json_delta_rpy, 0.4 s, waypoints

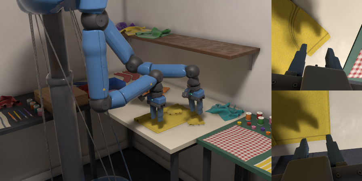R 352 -74 70, 0 0 -100, 53 -85 0, 40. L 573 -46 77, 13 5 -99, 51 -86 3, 42. Base. Camera 91 -1529 766, 10 93 -34, 99 -13 -5

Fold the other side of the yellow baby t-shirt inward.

{"right": {"position": {"x": -0.1, "y": 0.7, "z": 0.1}}, "left": {"position": {"x": -0.2, "y": 0.7, "z": 0.1}}, "base": {"forward": -0.1, "left": -0.1, "turn_left": -3.6}}
